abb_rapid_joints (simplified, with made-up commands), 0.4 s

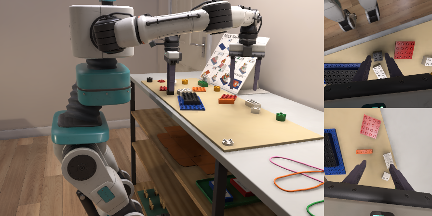R joints 101 22 -99 66 101 -90 -19, 572 -148 951, 0 0 -100, 89 -46 0, 77. L joints 94 36 -93 121 93 -88 -103, 356 108 903, 0 0 -100, 15 99 0, 46. Torso joints 330. Base. Camera -67 -1140 1204, 28 91 -29, 96 -29 1
T_ROB_R: MoveAbsJ [101.1,21.9,-99.2,66.1,101.3,-89.8,-19.0], v10, fine, tool0;
T_ROB_R: g_MoveTo 77.5;
T_ROB_L: MoveAbsJ [94.2,35.5,-93.2,121.3,92.7,-87.7,-103.1], v10, fine, tool0;
T_ROB_L: g_MoveTo 45.6;
Set_torso [330.1];
Set_base [0.0,0.0,0.0];

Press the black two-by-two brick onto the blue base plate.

T_ROB_L: MoveAbsJ [94.1,35.4,-93.3,121.2,92.5,-87.6,-103.0], v10, fine, tool0;
T_ROB_L: g_MoveTo 9.4;
Set_base [-0.1,0.0,0.0];
